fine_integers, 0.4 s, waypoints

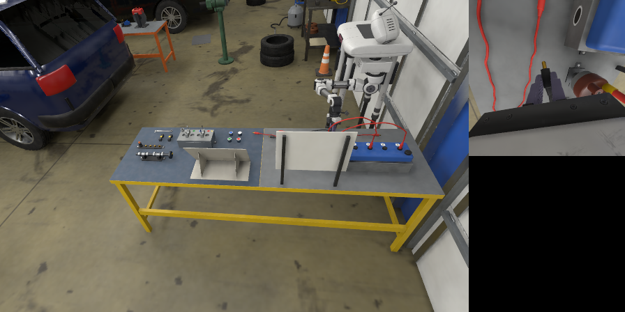R 582 -294 152, 20 3 -98, 91 36 20, 16. Base. Camera 2075 -694 1356, -70 -16 -69, -13 99 -10
58214,-29445,15160,16897,24573,2068,1625,0,0,0

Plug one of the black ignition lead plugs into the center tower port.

64603,-32011,20938,12219,23525,-672,0,1,1,0
